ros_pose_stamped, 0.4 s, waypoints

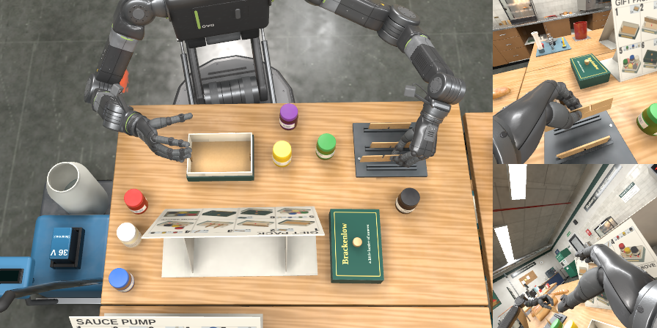R 483 -133 250, 10 99 4, 91 -10 41, 96, tips 15 -12 123, 21 106 124, 4 106 125, -13 107 122, -28 104 102. L 582 404 96, -2 -50 -87, -99 13 -5, 0, tips 15 -40 124, 23 -54 125, 7 -53 126, -10 -40 60, -21 -40 55. Base. Camera 1119 -21 1530, -38 1 -93, 16 99 -5
right_pose: {position: {x: 0.4826, y: -0.1329, z: 0.2498}, orientation: {x: -0.403, y: -0.562, z: -0.624, w: 0.364}}
right_gripper: {position: 0.0960}
right_thumb: {thumb_x: 0.0150, thumb_y: -0.0120, thumb_z: 0.1231}
right_index: {index_x: 0.0211, index_y: 0.1057, index_z: 0.1242}
right_middle: {middle_x: 0.0040, middle_y: 0.1063, middle_z: 0.1253}
right_ring: {ring_x: -0.0125, ring_y: 0.1067, ring_z: 0.1216}
right_little: {little_x: -0.0281, little_y: 0.1044, little_z: 0.1022}
left_pose: {position: {x: 0.5822, y: 0.4043, z: 0.0965}, orientation: {x: 0.631, y: -0.732, z: 0.187, w: 0.176}}
left_gripper: {position: 0.0000}
left_thumb: {thumb_x: 0.0153, thumb_y: -0.0400, thumb_z: 0.1240}
left_index: {index_x: 0.0232, index_y: -0.0537, index_z: 0.1253}
left_middle: {middle_x: 0.0071, middle_y: -0.0526, middle_z: 0.1257}
left_ring: {ring_x: -0.0099, ring_y: -0.0398, ring_z: 0.0602}
left_little: {little_x: -0.0213, little_y: -0.0397, little_z: 0.0545}
base: {forward: 0.0000, left: 0.0000, turn_left: 0.000}

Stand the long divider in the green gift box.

right_pose: {position: {x: 0.4826, y: -0.1330, z: 0.2496}, orientation: {x: -0.403, y: -0.562, z: -0.625, w: 0.363}}
left_pose: {position: {x: 0.5623, y: 0.3234, z: 0.1325}, orientation: {x: 0.643, y: -0.722, z: 0.190, w: 0.173}}
left_thumb: {thumb_x: 0.0161, thumb_y: -0.0538, thumb_z: 0.1186}
left_index: {index_x: 0.0224, index_y: -0.0475, index_z: 0.1233}
left_middle: {middle_x: 0.0059, middle_y: -0.0445, middle_z: 0.1218}
left_ring: {ring_x: -0.0099, ring_y: -0.0408, ring_z: 0.0572}
left_little: {little_x: -0.0213, little_y: -0.0406, little_z: 0.0525}
base: {forward: 0.0002, left: 0.0000, turn_left: 0.000}
